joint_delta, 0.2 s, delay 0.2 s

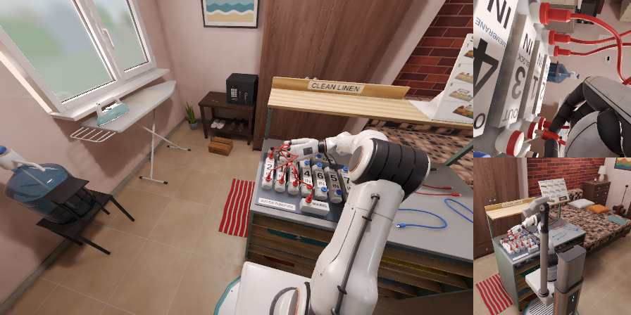R joints 15 39 85 32 104 135, 708 90 964, 59 61 -53, -70 72 4, 0, tips 24 52 154, 26 79 156, 9 64 89, -14 60 80, -31 59 72. Torso joints 470. Base. Head 14 43. Camera 22 175 1541, 71 17 -69, 23 -97 0

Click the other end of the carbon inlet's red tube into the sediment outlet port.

R503500503498500497501t504525486i504477485m500500500r500500500l501500500 B500500500
